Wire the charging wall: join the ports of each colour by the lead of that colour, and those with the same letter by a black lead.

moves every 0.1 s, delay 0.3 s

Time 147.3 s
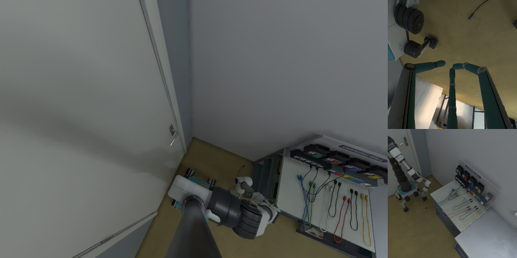C565 R604870228475584451589500455014t500473699i506503699m494503700e616730218

R499526499e494530499
R500524499e496528498
R499523498499500500500e497527498
R499524499e498528498
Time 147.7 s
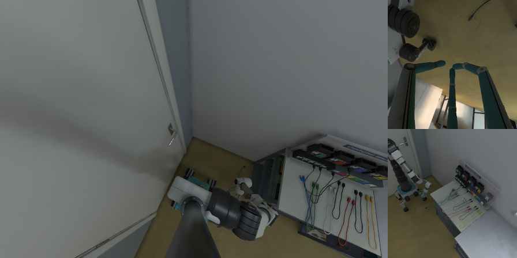C565 R603872226475584451589500455014t500473699i506503699m494503700e613731215

R499525500e499529498
R499525500e500529497
R499526499e500529497
R499526499e499529498
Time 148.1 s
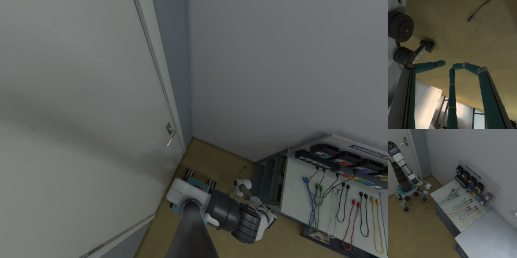C565 R601872222475583451589500455014t500473699i506503699m494503700e611734211

R499526498e499528498
R498526499e498528499
R499525499e499528499
R499525499e500527499
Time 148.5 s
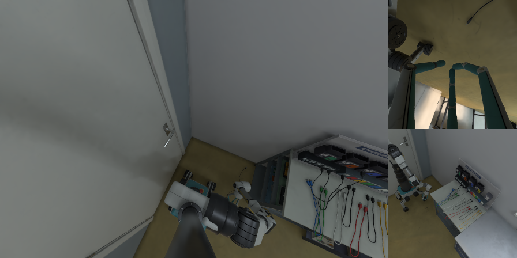C565 R599872216475583451589500455014t500473699i506503699m494503700e608734204

R499524499e501527499
R499525499e500527500
R499525499e499527500
R499524500e499527500
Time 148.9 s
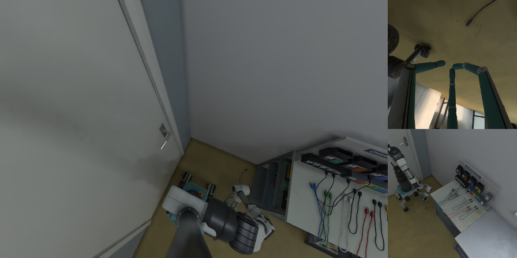C565 R596872210475583451589500455014t500473699i506503699m494503700e605733198

R499523499e500526500
R499523499500500500500e500526500
R500522499e501525500
R499522499e501525499
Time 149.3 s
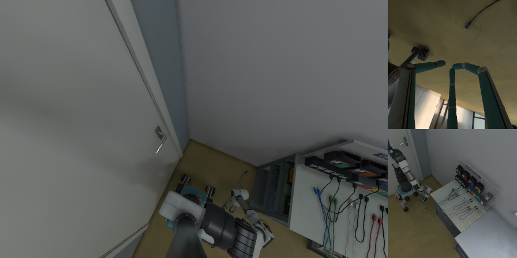C566 R592872202475583451589500455014t500473699i506503699m494503700e602733189

R500523500e501526500
R500524499e500527500
R500524500e500527500
R499523500e501526500
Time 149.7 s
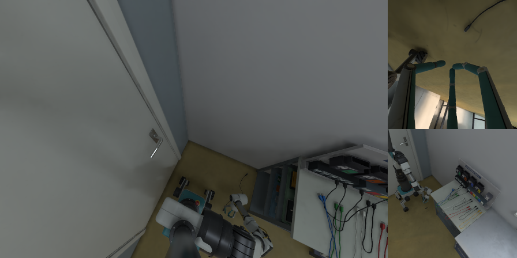C566 R588871192474583450589500455014t500473699i506503699m494503700e598732180

R500524500e500526500
R500524500e500526500
R500524500e499527500
R500524500e499527500
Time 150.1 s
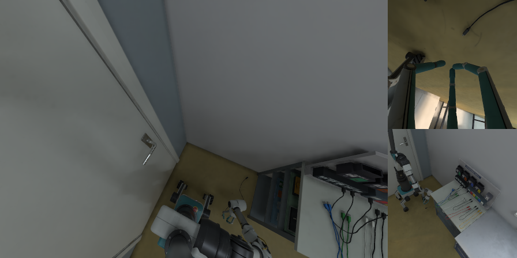C566 R582869181474583450589500455014t500473699i506503699m494503700e593731168

R500524501e498527500
R500523502e499526499
R500519503e501524496
R501515502501500499500e499520496
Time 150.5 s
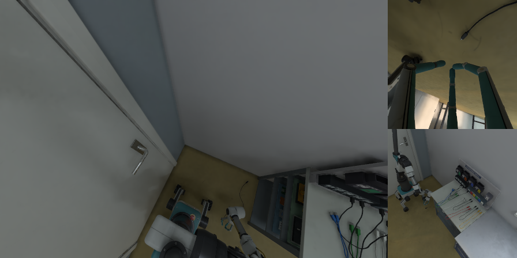C566 R577867169475583450589500455014t500473699i506503699m494503700e587729155

R501509503e496514497
R502504502e494509499
R500502502
R500501500
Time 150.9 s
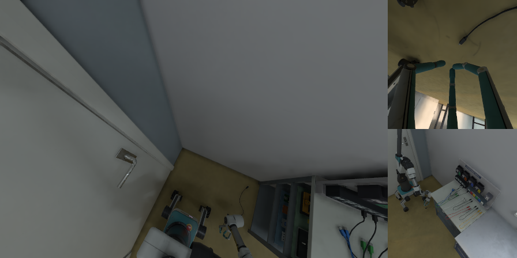C566 R570862154475583451589500455014t500473699i506503699m494503700e580725138

hold
hold
R499501498e496504500
R497506496e487513497
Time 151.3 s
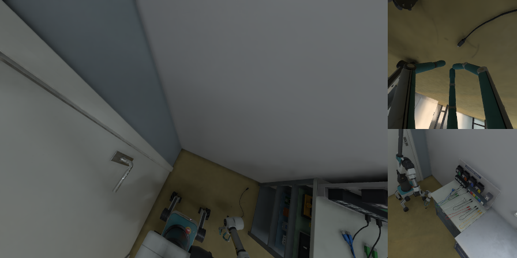C566 R570862154475584451589500455014t500473699i506503699m494503700e578725137

R496515494499500501500e478524495
R497524494e472534497
R498530497e471539501
R500530499e471538503
